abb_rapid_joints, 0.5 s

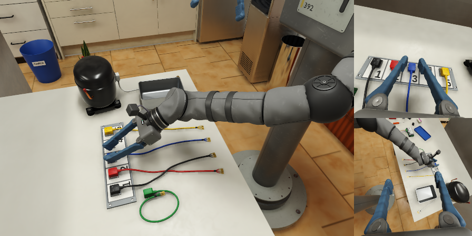R joints 75 51 -46 141 -127 100 -21, 419 -92 354, 44 52 -73, 89 -34 30, 124. L joints 71 9 -99 58 29 -46 -87, 807 1 44, 83 -15 -53, -19 -98 -1, 31. Camera 828 480 623, -31 -63 -71, -90 44 1
T_ROB_R: MoveAbsJ [75.5,51.2,-46.0,140.8,-127.4,100.1,-20.5], vmax, fine, tool0;
T_ROB_R: g_MoveTo 124.0;
T_ROB_L: MoveAbsJ [71.1,8.8,-98.6,58.0,29.2,-46.1,-87.0], vmax, fine, tool0;
T_ROB_L: g_MoveTo 31.0;

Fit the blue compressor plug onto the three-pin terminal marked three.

T_ROB_L: MoveAbsJ [70.1,8.1,-98.8,56.3,27.7,-44.8,-86.5], vmax, fine, tool0;
T_ROB_L: g_MoveTo 27.0;
